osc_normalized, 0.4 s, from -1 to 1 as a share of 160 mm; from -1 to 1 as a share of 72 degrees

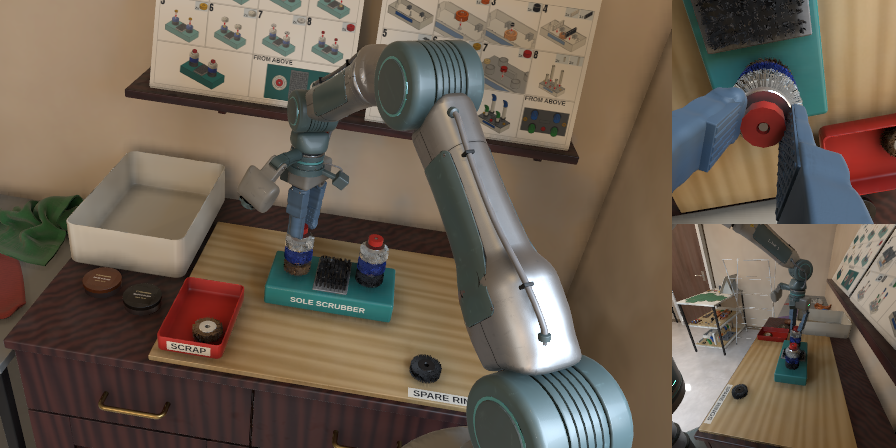R 628 285 170, -4 3 -100, -84 54 5, 27. Camera -409 270 855, 84 -5 -54, 1 -99 11

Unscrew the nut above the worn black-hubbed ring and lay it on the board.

[-0.001, -0.068, 0.001, -0.002, -0.004, 0.657, 1.00]
